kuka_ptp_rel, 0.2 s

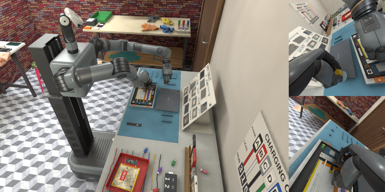R joints 108 12 -121 94 58 -8 58, 442 218 22, 0 -2 -100, 19 98 -2, 8, tips 17 28 107, 25 61 106, 6 44 74, -13 41 66. L joints 35 62 -29 93 99 -70 -48, 586 265 81, -1 -4 -100, -32 95 -4, 14, tips 16 -29 124, 25 -59 125, 6 -59 125, -14 -43 56. Torso joints 621. Base. Camera 608 -926 950, -12 75 -65, 99 14 -1

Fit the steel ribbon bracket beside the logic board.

R: PTP_REL {A1 0.92, A2 0.22, A3 0.04, A4 0.60, A5 0.49, A6 0.10, A7 0.13}
R: GRIP(9.6)
R: SET_index({index_x 0.1, index_y 1.0, index_z 1.0})
L: PTP_REL {A1 -0.10, A2 0.12, A3 0.08, A4 0.19, A5 0.04, A6 0.04, A7 0.06}
L: GRIP(0.0)
